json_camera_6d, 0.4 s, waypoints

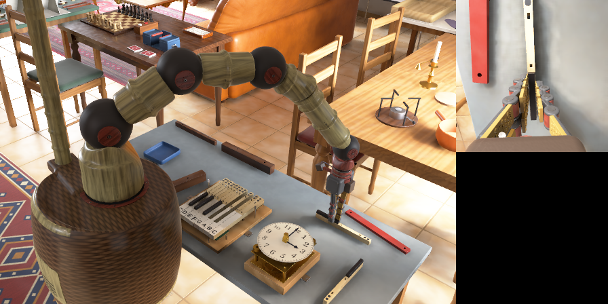R 361 218 1618, -2 84 54, -68 39 -63, 10. Base. Camera 1095, 2 -84 -54
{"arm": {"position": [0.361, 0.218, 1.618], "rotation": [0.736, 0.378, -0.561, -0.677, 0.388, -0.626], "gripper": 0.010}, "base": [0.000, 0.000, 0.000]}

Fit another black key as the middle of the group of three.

{"arm": {"position": [0.347, 0.176, 1.591], "rotation": [0.739, 0.376, -0.559, -0.674, 0.391, -0.627], "gripper": 0.000}, "base": [0.000, 0.000, 0.000]}
